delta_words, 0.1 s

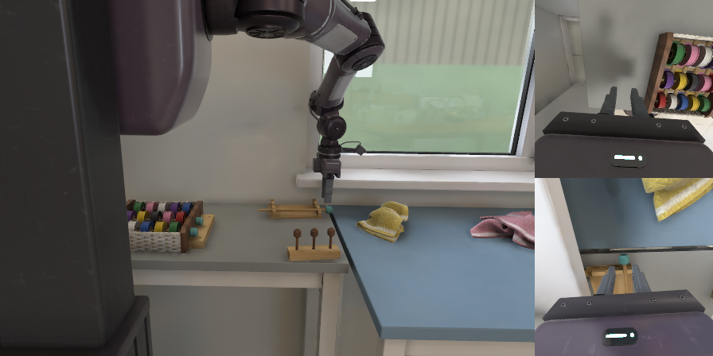R 181 345 1049, -1 100 2, 4 2 -100, 30. L -480 265 923, 0 100 0, 100 0 -1, 24. Camera 411, 0 27 96, 100 -1 0

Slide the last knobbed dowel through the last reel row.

R right 11 down 9 away 2 tipnear 1 L right 0 tipaway 0
